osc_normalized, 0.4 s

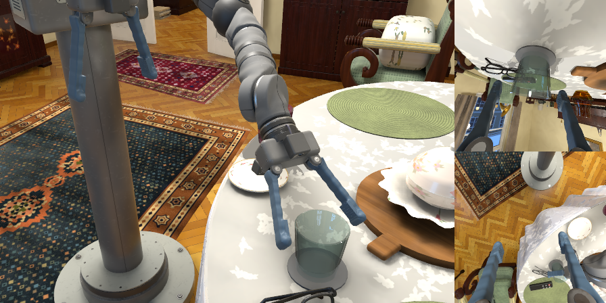R 540 -156 1040, 0 0 -100, -15 99 0, 124. L 857 16 847, 79 -21 -57, 26 97 0, 124. Camera 1151 -411 1271, -68 54 -50, 63 78 0

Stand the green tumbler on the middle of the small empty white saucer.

[0.000, 0.000, 0.000, 0.000, 0.000, 0.000, -1.00, 0.011, -0.001, -0.023, -0.001, 0.005, -0.003, -1.00]
